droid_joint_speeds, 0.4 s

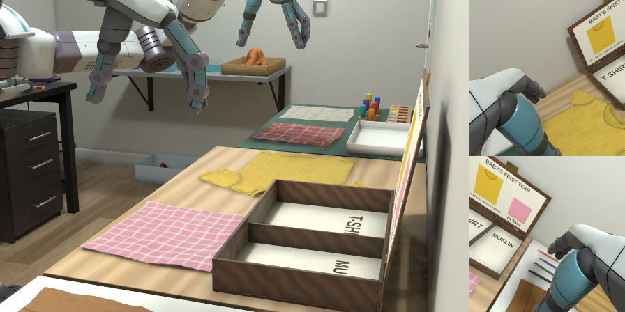R joints 123 57 -56 113 71 -97 48, 730 -275 314, 0 0 -100, 100 0 0, 119, tips 21 -14 152, 30 130 154, 6 130 155. L joints 114 65 -41 106 72 -97 31, 729 416 332, 0 0 -100, -100 0 0, 119, tips 22 14 152, 30 -130 154, 6 -130 154. Torso joints 280. Base. Camera 1055 -945 438, -28 92 -27, 96 29 0

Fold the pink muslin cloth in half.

[0.00, -0.01, 0.00, 0.02, -0.01, -0.01, 0.02, 0.00, 0.000, 0.005, 0.002, 0.000, -0.005, 0.002, 0.000, -0.005, 0.000, -0.01, -0.01, 0.00, 0.03, 0.00, -0.01, 0.04, 0.00, 0.000, -0.005, 0.003, 0.000, 0.005, 0.002, 0.000, 0.005, 0.000, 0.000, 0.000, 0.000, 0.000]
